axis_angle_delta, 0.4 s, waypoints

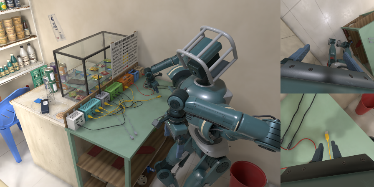R 55 -606 856, -40 -12 -91, -28 96 0, 27. L 307 281 1174, 0 0 -100, 0 -100 0, 110. Base. Camera 606 852 1800, -23 -81 -53, -96 26 2

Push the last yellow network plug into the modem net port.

right position: -2.8 -0.9 -5.1; rotation: 0.05 0.19 -0.98 2.9
left position: 0.0 0.0 0.0; rotation: 0.86 -0.21 -0.47 0.1
base: 0.0 0.0 0.0
